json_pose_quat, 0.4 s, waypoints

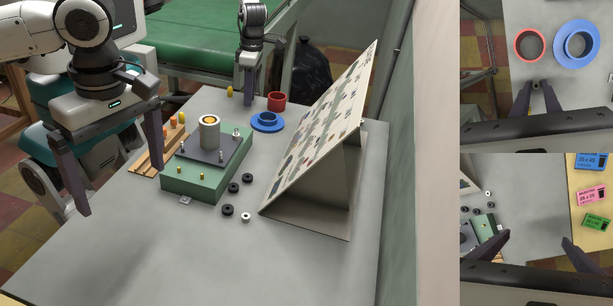R 469 -281 187, 0 0 -100, -15 -99 0, 128. L 352 334 18, 0 0 -100, 31 -95 0, 28. Base. Camera 836 -555 577, -42 68 -61, 84 54 2
{"right": {"position": [0.469, -0.281, 0.187], "rotation": [0.001, -0.997, 0.077, -0.002], "gripper": 0.128}, "left": {"position": [0.352, 0.334, 0.018], "rotation": [0.001, 0.987, 0.158, 0.000], "gripper": 0.028}, "base": [0.000, 0.000, 0.000]}

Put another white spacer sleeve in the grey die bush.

{"right": {"position": [0.469, -0.281, 0.188]}, "left": {"position": [0.352, 0.333, 0.014], "gripper": 0.000}}
